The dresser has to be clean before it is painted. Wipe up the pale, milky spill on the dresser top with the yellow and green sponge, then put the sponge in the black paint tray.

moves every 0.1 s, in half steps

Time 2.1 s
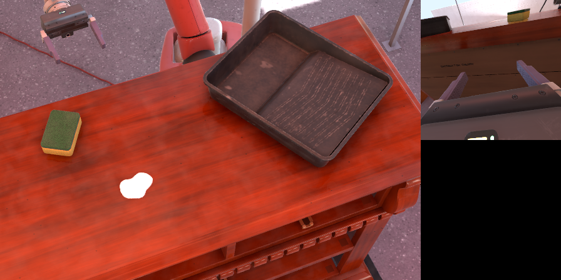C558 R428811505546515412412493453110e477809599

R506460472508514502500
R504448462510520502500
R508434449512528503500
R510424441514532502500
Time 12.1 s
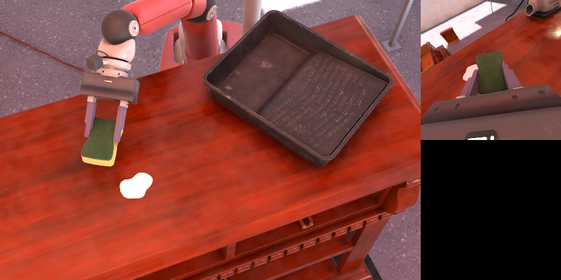C558 R451778422485547413401500517049e499797535

R513500486500502500500
R523502473
R535504463500504500500
R544504454500506500500
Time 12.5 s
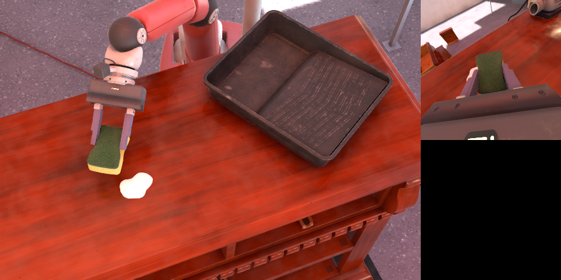C558 R454779418484547413402500518049e501797532

R551504447500506500500e527510457
R547504447500506500500
R541504455
R527502471497504501500
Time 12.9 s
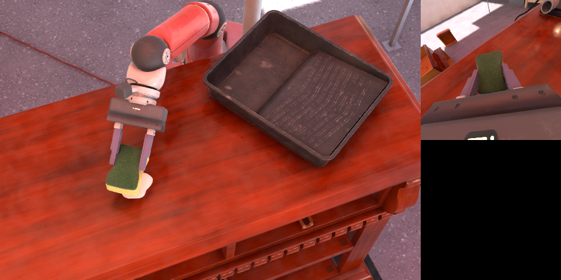C558 R465780406481548414402500522049e505800523

R517506483
R507542494
R498580499
R499566502
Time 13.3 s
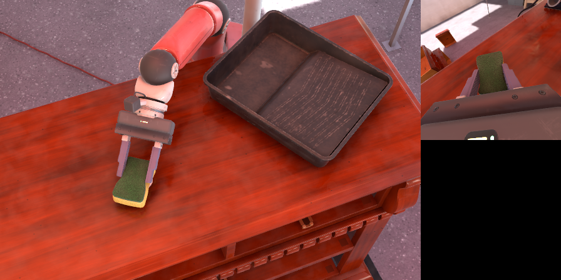C558 R467789403479547414403500523049e507798528

R499526502
R499508502503500499500
hold
hold
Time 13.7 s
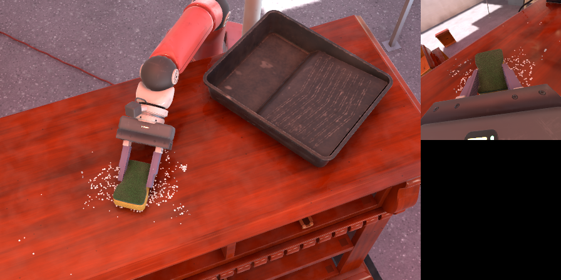C558 R468792403479546414403500523049e507798530

hold
hold
hold
hold
